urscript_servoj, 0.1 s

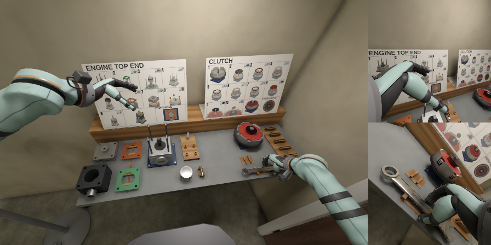R joints -15 43 10 110 62 -69 22, 348 -446 840, -3 0 -100, 100 0 -3, 34, tips 13 16 105, 20 63 105, 5 62 105. L joints 58 65 -36 123 80 -61 108, 479 88 1195, 6 -78 -62, -100 -4 -4, 81, tips 13 10 103, 18 -89 104, 3 -89 105. Torso joints 316. Base. Camera 104 -13 1448, 69 -11 -71, -14 -99 1
servoj([-0.2607, 0.7464, 0.1770, 1.9205, 1.0815, -1.2035, 0.3788]) # right
rq_move(147) # right
set_thumb([0.013, 0.016, 0.105]) # right
set_index([0.020, 0.063, 0.105]) # right
set_middle([0.005, 0.062, 0.105]) # right
servoj([1.0039, 1.1273, -0.6227, 2.1512, 1.3976, -1.0620, 1.8825]) # left
rq_move(0) # left
set_thumb([0.013, 0.010, 0.103]) # left
set_index([0.018, -0.089, 0.104]) # left
set_middle([0.003, -0.089, 0.105]) # left
set_torso([0.316])
set_base([0.000, 0.000, 0.0000])

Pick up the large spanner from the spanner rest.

rq_move(176) # right
set_thumb([0.013, 0.021, 0.105]) # right
set_index([0.020, 0.058, 0.105]) # right
set_middle([0.005, 0.057, 0.105]) # right
set_base([0.000, 0.000, 0.0001])
